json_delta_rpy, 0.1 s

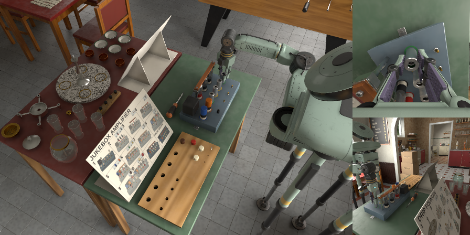R 613 -340 89, 0 0 -100, -94 34 0, 26. Base. Camera 303 780 1189, 29 -53 -79, -89 -46 -2

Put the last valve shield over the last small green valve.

{"arm": {"position": {"x": 0.0, "y": 0.0, "z": -4.1}, "grip": 0.12}}
